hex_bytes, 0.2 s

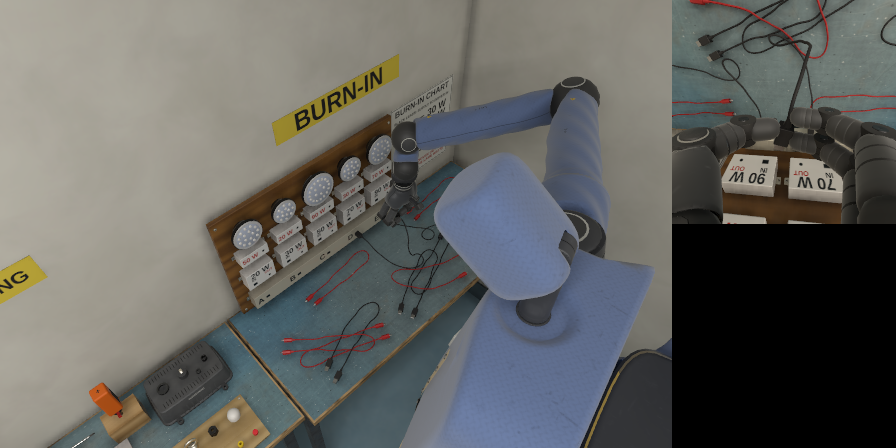R 111 1194 1126, -5 98 19, -80 8 -59, 9, tips 0 -16 159, 15 15 158, -15 16 161. Base. Camera 1424, -6 73 68, 100 8 0

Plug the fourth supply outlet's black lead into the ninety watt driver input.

6E471B9BD7B77E9652FFF800800800800800800800800800800800800
